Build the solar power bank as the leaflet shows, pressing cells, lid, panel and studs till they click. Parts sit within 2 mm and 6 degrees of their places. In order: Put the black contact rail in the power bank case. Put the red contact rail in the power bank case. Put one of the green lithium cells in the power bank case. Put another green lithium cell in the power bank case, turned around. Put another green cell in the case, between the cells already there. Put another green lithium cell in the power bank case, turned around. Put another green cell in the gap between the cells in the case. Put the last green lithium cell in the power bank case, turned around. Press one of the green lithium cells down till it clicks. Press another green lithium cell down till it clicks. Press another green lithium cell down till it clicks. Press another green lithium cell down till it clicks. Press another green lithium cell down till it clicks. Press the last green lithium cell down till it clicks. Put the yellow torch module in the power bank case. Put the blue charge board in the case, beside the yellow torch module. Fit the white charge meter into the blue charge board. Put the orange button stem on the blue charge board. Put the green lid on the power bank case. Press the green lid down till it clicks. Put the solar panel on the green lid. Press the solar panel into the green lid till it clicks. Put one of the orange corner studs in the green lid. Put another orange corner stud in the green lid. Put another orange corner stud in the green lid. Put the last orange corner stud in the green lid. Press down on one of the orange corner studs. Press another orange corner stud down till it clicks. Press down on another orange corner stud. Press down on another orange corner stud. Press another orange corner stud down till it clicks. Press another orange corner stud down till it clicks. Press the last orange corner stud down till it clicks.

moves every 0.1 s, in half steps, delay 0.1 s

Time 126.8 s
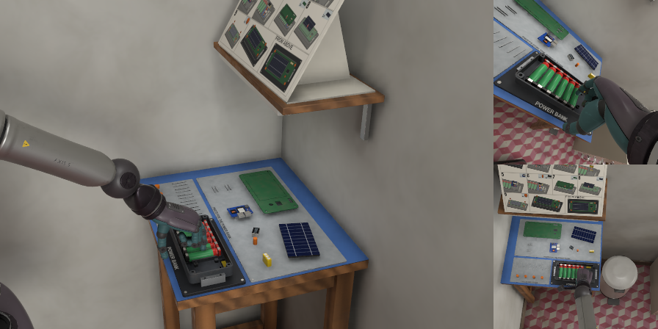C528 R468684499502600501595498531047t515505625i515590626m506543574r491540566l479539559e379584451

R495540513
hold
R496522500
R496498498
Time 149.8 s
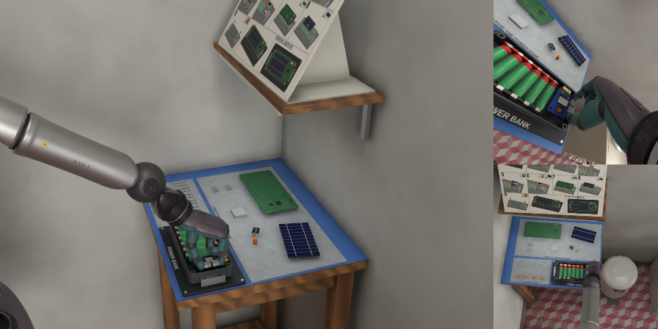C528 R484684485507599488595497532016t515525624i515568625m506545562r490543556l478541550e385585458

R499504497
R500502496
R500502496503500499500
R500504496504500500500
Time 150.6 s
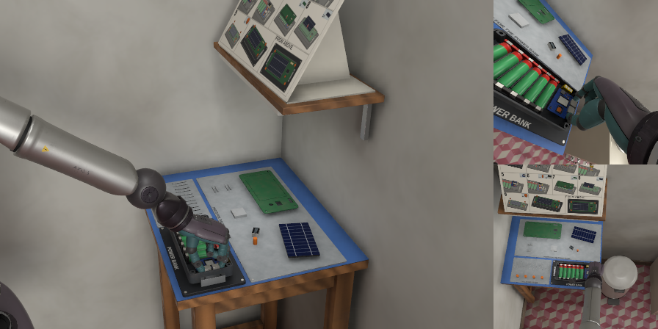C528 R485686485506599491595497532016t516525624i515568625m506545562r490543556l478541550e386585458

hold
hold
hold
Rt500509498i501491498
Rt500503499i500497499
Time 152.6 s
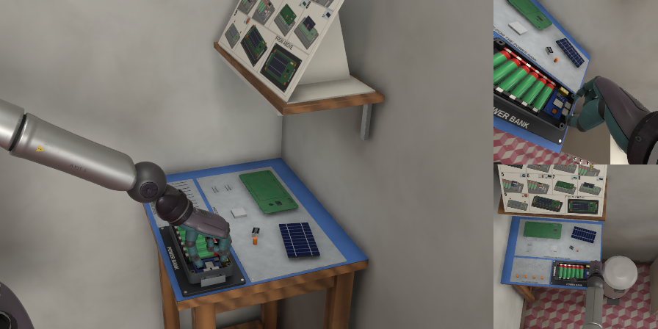C528 R485681485505600494595497532022t516522624i516572625m506545568r490541560l478539554e384584455

Rm500499505r500498504l501499503
Rl500500502
R504500506500502500500t500504500i500496500r500501503l500500503
R512500522502508501500
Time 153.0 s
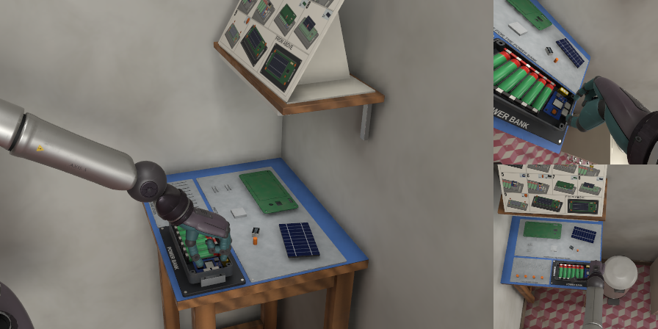C528 R485681485505600494595497532021t515522624i516572625m507543574r490539564l479539558e384584455

R528500548503518499500t500504500
R546500577504528500500i500498500
R558498600504536500500t500506499i500494499m500500498r500500498l500500498e538530611
R566498612506542500500t500501500i500499500m499500500r499500500l501500500
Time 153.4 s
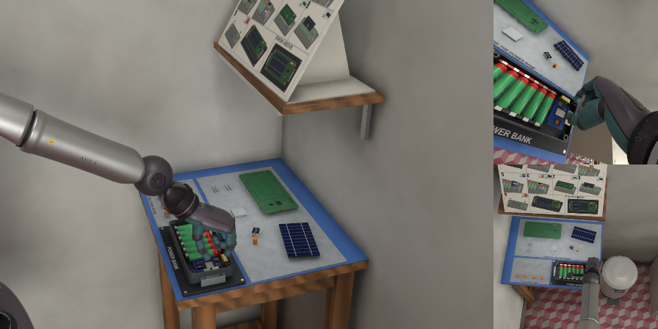C528 R490681494504600495598497521015t515526624i516568625m507543574r490540566l479539560e390587466

R566498618507544499500t500505499i500495499m500500499r500500499l500500499
R566498618505544498500t499497501i499502501m500500501r500500501l500500501
R564506613505542498500
R560518605505538498500t500497501
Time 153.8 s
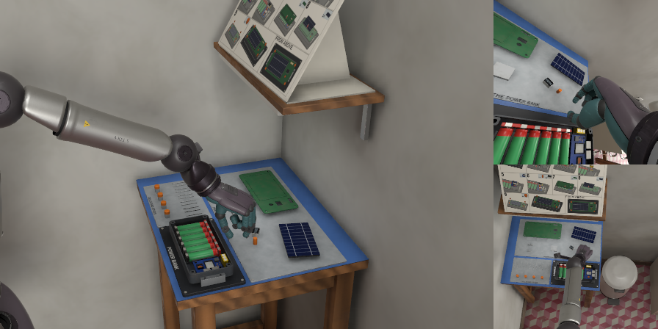C528 R499681511503600497600497500010t515529624i516565625m506543573r490540565l478539559e394593482

R548530583505530498500
R530536554503520497500
R513530525
R505518509
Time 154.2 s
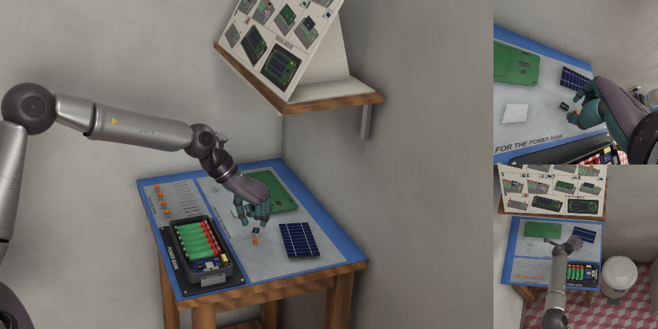C528 R508686526504600498598496480014t515526625i515568626m506543574r490540566l478539560e401605500

hold
R501502498
hold
hold
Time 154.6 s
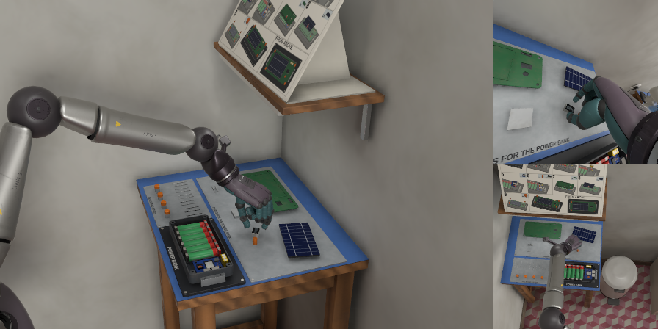C528 R509688527504600499598495480014t515526625i515568626m506543574r490540566l478539560e401606500

R500508496
R500516496
R500520496
R499520497
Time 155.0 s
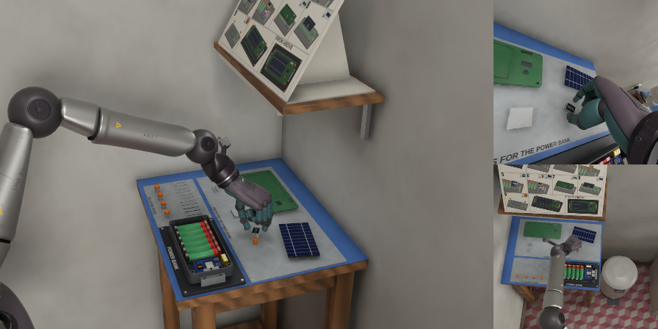C528 R509690527504600499598495480014t515526625i515568626m506543574r490540566l478539560e402607501

R501512498502500501500
hold
R501500498
hold
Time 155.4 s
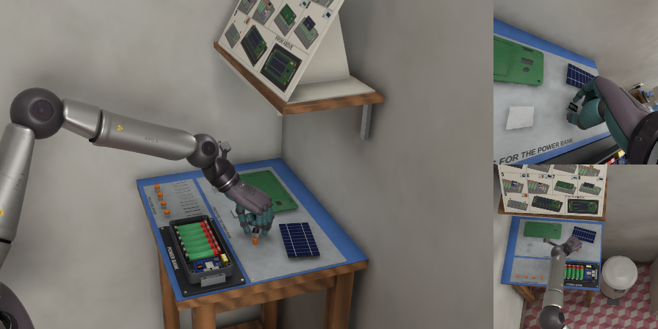C528 R509692527504600499598496480014t515526625i515568626m506543574r490540566l478539560e402607501

hold
Rt500507500i500493500
hold
R499500497t500507500i501493500
Rt500506500i501493500
Rt500502499i500497499
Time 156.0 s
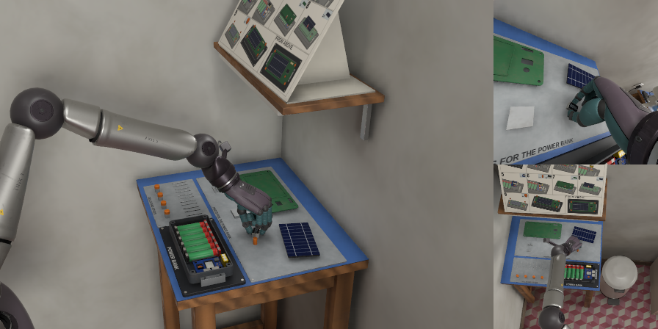C528 R509691527504600499598496480005t515532625i515561626m506543574r490540566l478539560e402607501

Rt500505498i501494498m500500499r500500499l501500498
R499498497m500500497r500500497l501500497
R499494497t500507498i501493498
R497478497m500500497r500500497l500501498
